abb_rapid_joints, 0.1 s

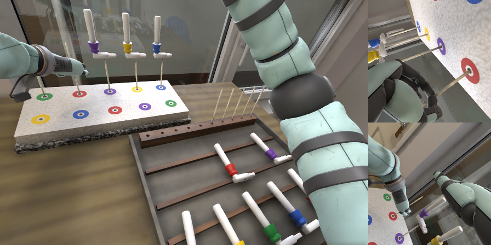R joints 112 52 -34 80 108 -101 45, 667 -98 296, 19 14 -97, 77 59 23, 25, tips 46 87 63, 22 121 81, 3 129 86. L joints 112 34 -76 47 112 -32 -71, 844 16 106, 83 1 -55, -1 100 0, 0, tips 15 -33 90, 16 -44 92, 5 -37 56. Torso joints 73. Base. Head -26 20. Camera 284 -41 383, 65 -41 -64, -40 -90 17
T_ROB_R: MoveAbsJ [112.1,52.3,-34.4,80.5,108.2,-100.6,45.1], vmax, fine, tool0;
T_ROB_R: g_MoveTo 25.0;
T_ROB_R: Set_thumb [46.4,87.2,62.5];
T_ROB_R: Set_index [22.1,121.0,81.2];
T_ROB_R: Set_middle [3.2,128.5,86.1];
T_ROB_L: MoveAbsJ [112.0,34.4,-76.0,46.5,111.6,-32.2,-71.4], vmax, fine, tool0;
T_ROB_L: g_MoveTo 0.0;
T_ROB_L: Set_thumb [15.0,-32.6,89.7];
T_ROB_L: Set_index [16.2,-44.3,91.6];
T_ROB_L: Set_middle [5.5,-36.6,55.9];
Set_torso [73.3];
Set_base [0.0,0.0,0.0];
Set_head [-25.8,20.1];

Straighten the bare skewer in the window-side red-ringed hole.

T_ROB_R: g_MoveTo 24.9;
T_ROB_R: Set_thumb [46.9,87.0,62.7];
T_ROB_R: Set_index [22.0,120.7,81.8];
T_ROB_R: Set_middle [3.2,128.1,86.7];
T_ROB_L: MoveAbsJ [112.0,35.3,-77.0,48.4,109.9,-30.3,-70.3], vmax, fine, tool0;
T_ROB_L: Set_thumb [15.3,-35.1,88.8];
T_ROB_L: Set_index [16.7,-40.9,89.7];
T_ROB_L: Set_middle [5.5,-36.6,54.4];
Set_base [0.1,0.0,0.0];
